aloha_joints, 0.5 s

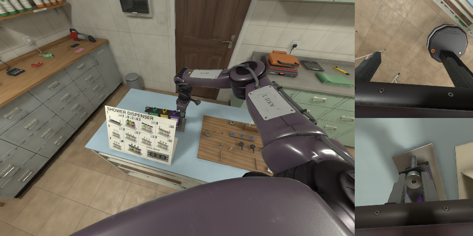R joints 90 22 -119 57 -65 15 -99, 606 -214 143, 0 0 -100, -73 68 0, 24. L joints 17 137 -17 111 -76 43 103, 326 485 457, 0 0 -100, 0 -100 0, 110. Torso joints 906. Base. Head -17 52. Camera 128 -21 750, 59 -19 -79, -30 -95 0
[0.293, 2.395, -0.297, 1.946, -1.322, 0.755, 1.792, 1.00, 1.573, 0.379, -2.082, 0.995, -1.134, 0.269, -1.721, 0.22, 0.906, 0.000, 0.000, 0.000, -0.304, 0.906]

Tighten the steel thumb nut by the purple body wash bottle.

[0.294, 2.394, -0.298, 1.946, -1.322, 0.755, 1.792, 1.00, 1.460, 0.406, -1.822, 0.925, -1.273, 0.089, -0.763, 0.00, 0.906, 0.000, 0.000, 0.000, -0.301, 0.906]
